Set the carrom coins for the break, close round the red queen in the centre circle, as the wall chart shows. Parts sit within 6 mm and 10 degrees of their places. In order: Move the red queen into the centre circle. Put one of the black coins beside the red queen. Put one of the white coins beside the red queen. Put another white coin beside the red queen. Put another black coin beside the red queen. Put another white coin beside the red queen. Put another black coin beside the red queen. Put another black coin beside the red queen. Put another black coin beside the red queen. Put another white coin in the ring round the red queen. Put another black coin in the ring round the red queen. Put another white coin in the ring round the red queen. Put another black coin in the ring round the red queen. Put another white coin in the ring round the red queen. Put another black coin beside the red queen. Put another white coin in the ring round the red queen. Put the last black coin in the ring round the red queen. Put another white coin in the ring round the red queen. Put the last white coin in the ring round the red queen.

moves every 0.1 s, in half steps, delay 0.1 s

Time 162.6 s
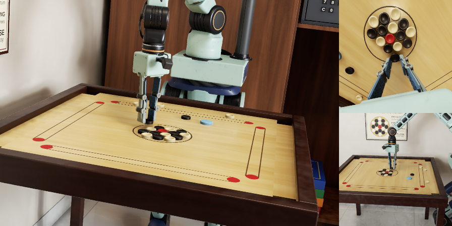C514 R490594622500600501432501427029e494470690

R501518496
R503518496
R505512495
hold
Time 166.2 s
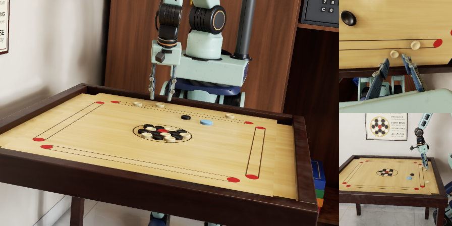C514 R500594690499597526400500496046e511449710

R500516500e485510490
R500510500e489508494
Re496504497
hold
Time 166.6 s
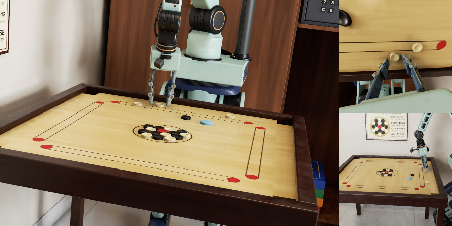C514 R500597690499597526400500496046e509450709

R500500500500500500480
hold
hold
hold
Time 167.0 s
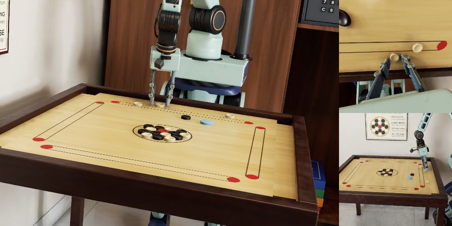C514 R500597690499597526400500496030e509450709

hold
hold
R500496500500500500494
R500484500
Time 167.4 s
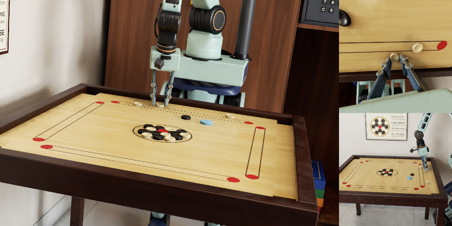C514 R500597690499597526400500496029e509450709

R501472496
R500472474500502500500
R498478449502506500500
R498482423502510500500
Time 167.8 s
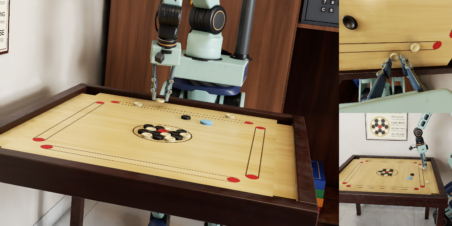C514 R499591684499596526400500498029e511449710

R499484405500512500500
R498488394498512500500
R497492392498512500500
R498500394500512500500
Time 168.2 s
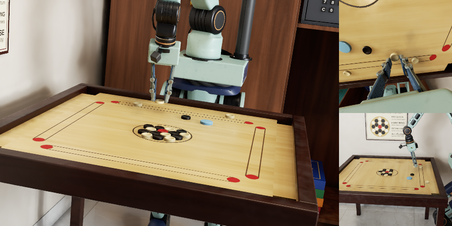C514 R499588662502596527400500508029e508455700

R498506394498514500500
R498512396498514500500
R496514398498512500500
R497518413498510500500
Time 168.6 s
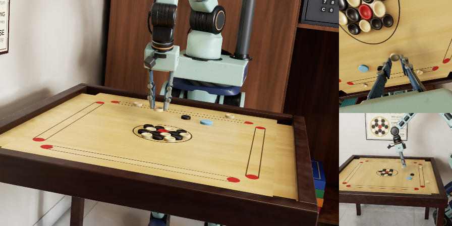C514 R498590642505596527401500517029e506463690

R499518431498508502500e490546462
R499514453498506502500e492532474
R498508471
R498504488
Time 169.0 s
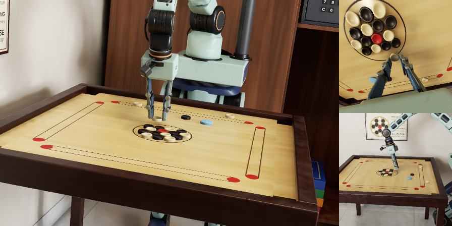C514 R498593628506596526402500522029e504474681

R500502498
hold
hold
R500510498500502500500
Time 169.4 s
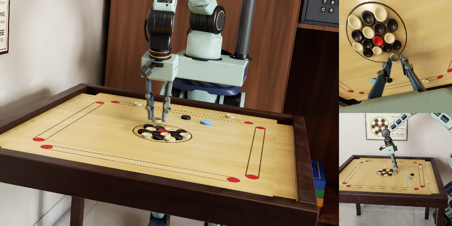C514 R498593627506596526402500522029e504474680

R500518498
R499516496
R497510493
R499506494
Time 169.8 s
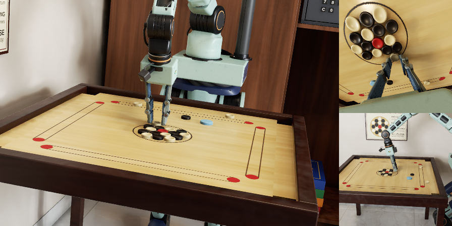C514 R498596626506596526403500523029e504476678

R500504498500500500516
hold
hold
hold
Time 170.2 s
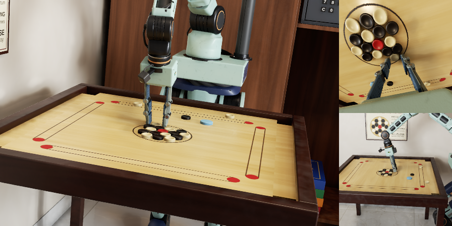C514 R498597626506596526403500523046e503477678

R500496500
R500484500
R503470505498500500500
R515470523494504501500
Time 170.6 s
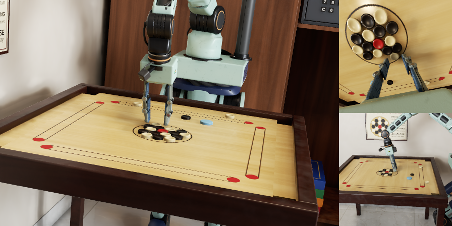C514 R498594626506597525403500523046e504475679

R530476543491510505500
R549480564487516506500
R561482578483518505500
R563488587481520505500
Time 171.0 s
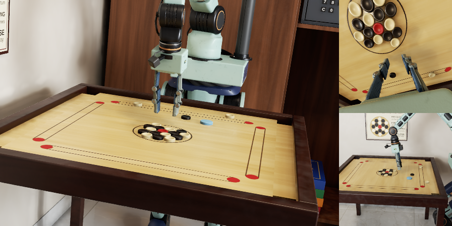C514 R508589639504599514406499533046e511459692

R563498587483520505500
R553506575487516506500
R543510559489514504500
R528510539494510501500
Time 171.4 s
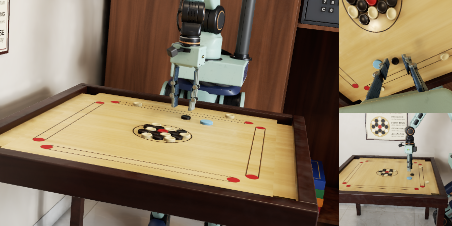C514 R520590655500600501411500545046e521448706

R516506525496504499500
R506504511
R504502503
R500500498502500500500
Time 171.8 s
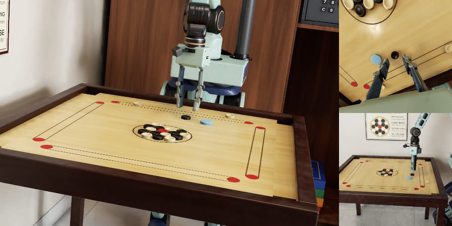C514 R522591658500600499412501547046e523447708

hold
R500500500
R500504500
R502516500
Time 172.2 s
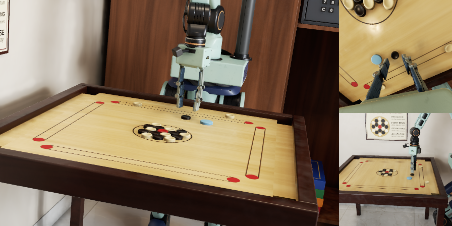C514 R522591658500600500412500547045e523447707

R502528500
R500528500
R500524502
R500516500
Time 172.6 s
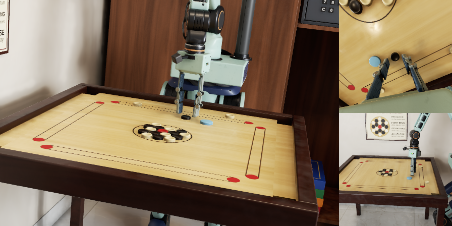C514 R522597658500600500412500547046e522450702

R500510500
hold
hold
R500500500500500500480
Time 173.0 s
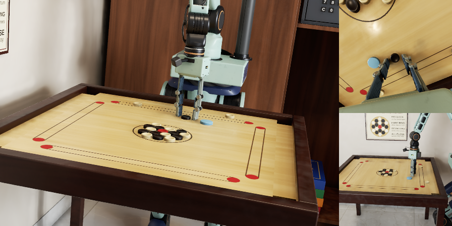C514 R522598658500600500412500547046e522451701

hold
hold
hold
hold
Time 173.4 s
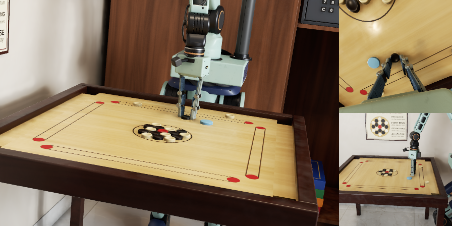C514 R522598658500600500412500547029e522451701

hold
R500496500500500500494
R500484500
R499472496
R491474480500506500500
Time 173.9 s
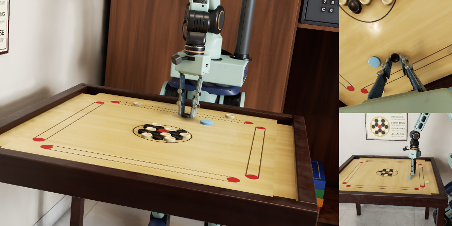C514 R522595658500600500412500547029e522449704

R482482459500510500500
R473488437502514500500
R466490422500518500500
R463498415498520500500
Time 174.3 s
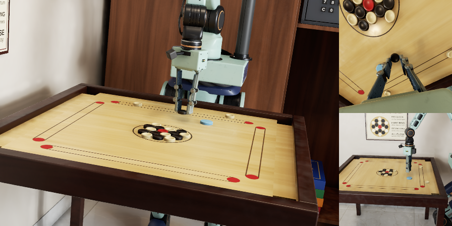C514 R517591648500600501416500554029e521451701

R464504418498520500500e477534456
R471510429498518502500e480534458
R474512443498514502500e487530466
R483510463498508500500
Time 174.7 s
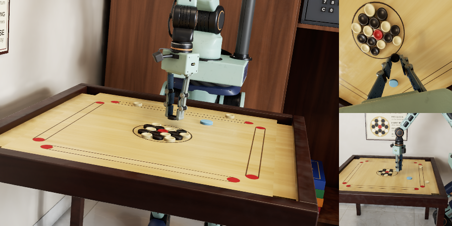C514 R509593630500600500425500566029e516460690

R489506478498506500500
R495504491
hold
hold
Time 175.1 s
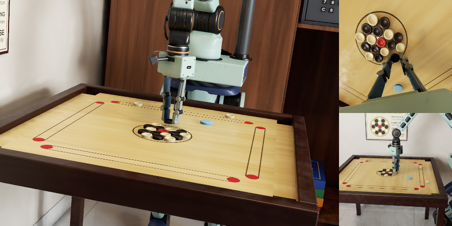C514 R508594627500600500427501568029e515461688

hold
R502508498502498500500
R502516498
R502518498
R502512500
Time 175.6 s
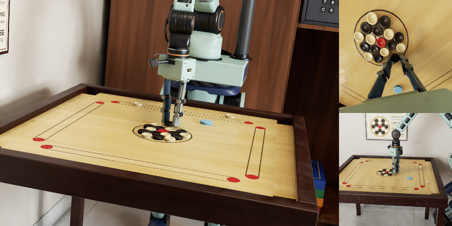C514 R508597626500600501427500568029e515463686

R500506500
R500502500500500500511
hold
hold
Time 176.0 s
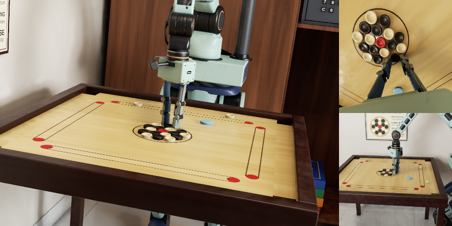C514 R508598626500600500427500568040e515463686

hold
R502500502
R514500516
R526500528
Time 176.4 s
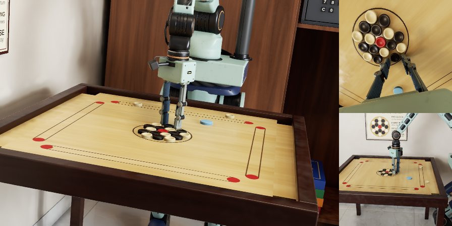C514 R509598627500600500427500568040e515463686

R521498521
hold
hold
R500500500500500500477
hold
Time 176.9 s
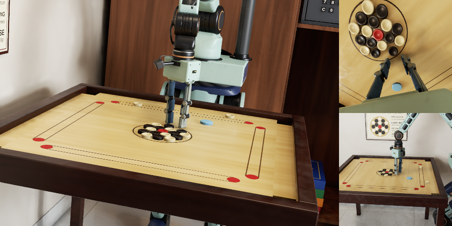C514 R512597630500600500426500568040e517461688

hold
hold
hold
hold
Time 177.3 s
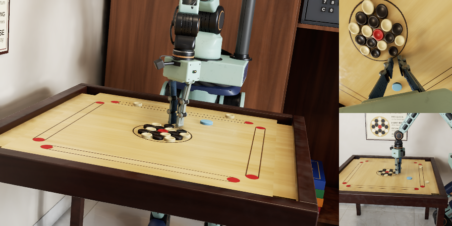C514 R512597631500600500426500568017e517461688

hold
R497502495
R493504493
R489502490
R489500490
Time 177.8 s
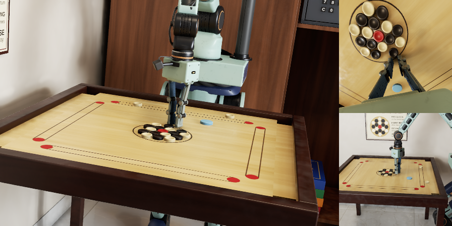C514 R511598629500600500426500568017e517462687

R493500493
R497500495
R499500496
R498498498
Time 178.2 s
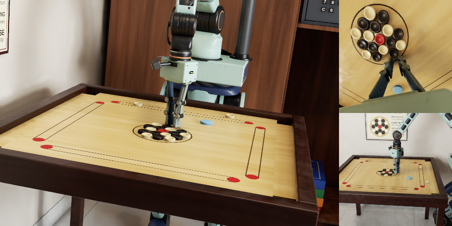C514 R510598628500600500427500568017e516462686

R503484505
R510470512500500500528
R523470522
R535476534
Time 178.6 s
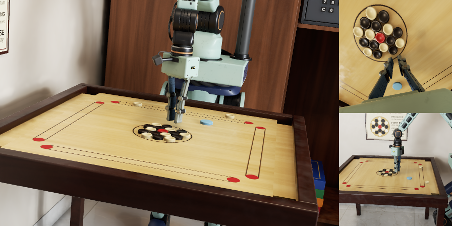C514 R512593630500600500427500568024e518459690

R551478548
R565478561
R570480568
R570484570
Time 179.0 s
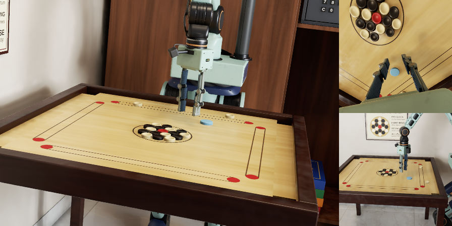C514 R524589641500600500426500568045e523453697

R568488567
R569494565
R570498568
R568504567
